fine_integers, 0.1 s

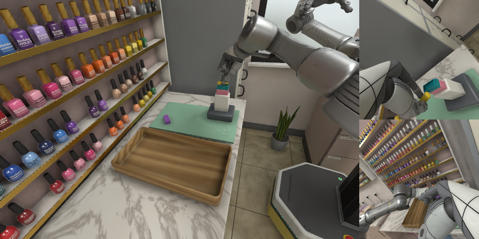R 332 15 437, -17 90 -40, 98 18 -1, 104, tips 9 -10 133, 25 112 135, 7 113 135, -11 113 131. L 610 206 218, 36 18 -91, -46 89 0, 1, tips 17 -39 134, 18 -62 135, 7 -48 68, -11 -46 60. Base. Camera 411 856 534, 44 -67 -60, -86 -50 -9
33173,1488,43709,-13415,-16048,-8717,10370,876,-996,13307,2491,11226,13492,654,11269,13534,-1139,11309,13134,60951,20578,21848,-6428,26551,1335,57,1658,-3853,13403,1764,-6245,13529,725,-4815,6836,-1079,-4603,6049,0,0,0

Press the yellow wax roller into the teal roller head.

33217,1454,43697,-13412,-16060,-8719,10370,877,-993,13308,2491,11221,13493,655,11266,13535,-1140,11305,13136,62958,17653,22513,-3639,26997,749,0,1757,-4939,13041,1899,-5224,13184,719,-4761,6862,-1077,-4607,6041,25,-8,0
